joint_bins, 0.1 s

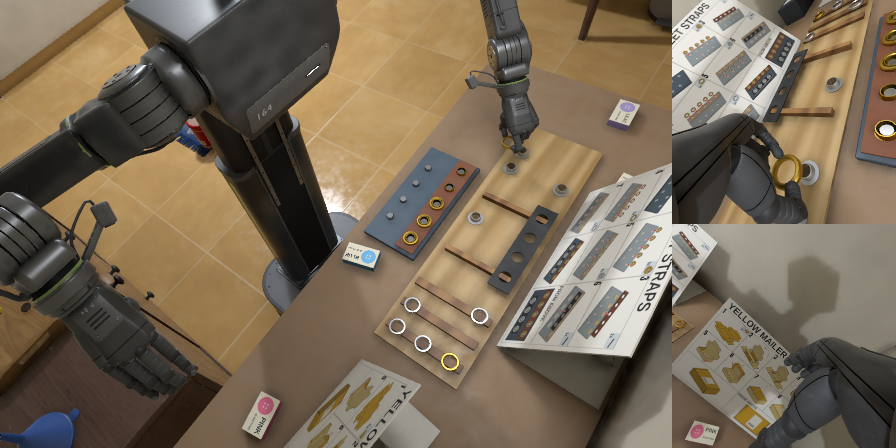R joints -66 67 95 135 88 -81 22, 330 -410 1195, 0 0 -100, 100 0 0, 81, tips 13 -10 103, 18 89 104, 3 90 105, -11 90 102, -24 88 86. L joints 42 84 -88 110 61 -13 5, 373 350 858, -1 1 -100, -83 55 1, 18, tips 14 -18 91, 14 -59 92, 6 -38 53, -9 -36 47, -18 -35 43. Torso joints 819. Base. Camera 653 -321 1690, -46 28 -84, 72 67 -17

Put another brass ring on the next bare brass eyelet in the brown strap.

126 128 129 128 128 129 128 255 128 128 128 128 128 128 128 128 128 128 128 128 128 128 128 99 122 154 140 100 112 153 10 128 128 128 128 128 128 128 128 128 128 128 128 128 128 128 128 128 128 128
